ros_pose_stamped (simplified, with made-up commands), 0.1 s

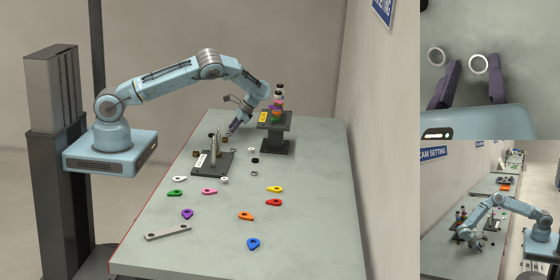R 489 296 18, -55 -15 -82, -27 96 0, 41. Base. Camera 790 -1773 783, -17 91 -37, 98 20 2
pose: {position: {x: 0.4894, y: 0.2962, z: 0.0178}, orientation: {x: 0.128, y: -0.945, z: 0.038, w: 0.298}}
gripper: {position: 0.0406}
base: {forward: 0.0000, left: 0.0000, turn_left: 0.000}

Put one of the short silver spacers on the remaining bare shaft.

pose: {position: {x: 0.4909, y: 0.2949, z: 0.0148}, orientation: {x: 0.128, y: -0.945, z: 0.038, w: 0.298}}
gripper: {position: 0.0176}
